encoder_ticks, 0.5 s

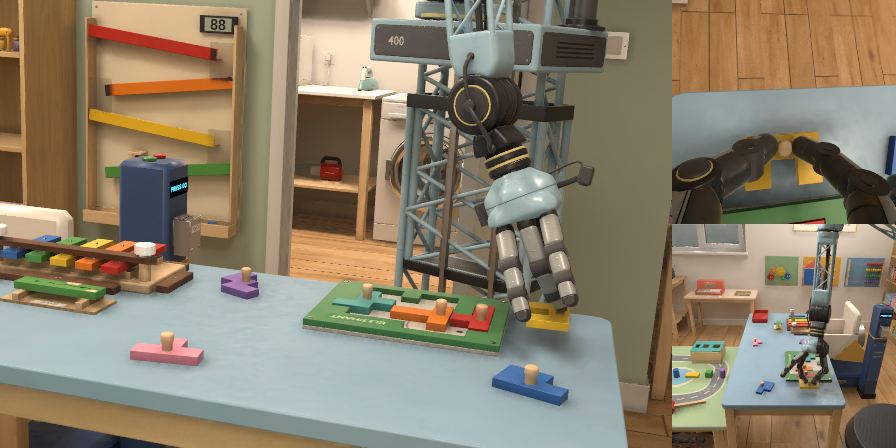R joints -27 58 10 119 -62 -19 76, 465 439 67, -5 47 -88, 95 28 10, 12, tips 0 -18 176, 30 113 166, 0 17 178, -30 113 166. Torso joints 674. Camera 1534 885 388, -77 -60 -21, -62 78 6
1741,2708,2167,3398,1346,1834,2913,12,0,-18,176,30,113,166,0,17,178,-30,113,166,674

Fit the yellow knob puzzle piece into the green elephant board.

1664,2654,2067,3472,1653,1749,2941,0,0,-15,175,30,109,168,0,13,177,-30,110,168,674
